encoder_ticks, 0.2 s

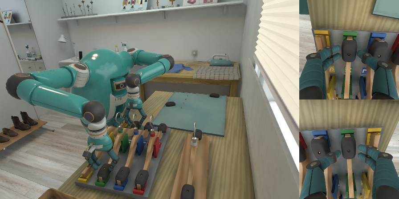R joints 86 97 -75 97 -79 78 2, 454 -462 75, -5 0 -100, -95 -31 5, 41, tips 0 -29 144, 12 29 146, -12 29 146. L joints 112 15 -79 92 -90 83 118, 356 -147 67, -2 -4 -100, 96 29 -4, 39, tips 0 28 144, 12 -28 146, -12 -28 146. Torso joints 424. Base. Camera 917 -783 563, -53 75 -40, 83 56 -7
3022,3147,1191,3150,1149,2937,2072,41,0,-29,144,12,29,146,-12,29,146,3318,2221,1152,3099,1024,2988,3386,39,0,28,144,12,-28,146,-12,-28,146,424,0,0,2048

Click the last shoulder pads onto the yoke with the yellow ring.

3049,3155,1213,3171,1159,2980,2113,50,0,-34,145,12,33,147,-12,34,146,3325,2239,1162,3114,1036,2998,3391,48,0,34,145,12,-33,146,-12,-33,146,425,0,0,2048
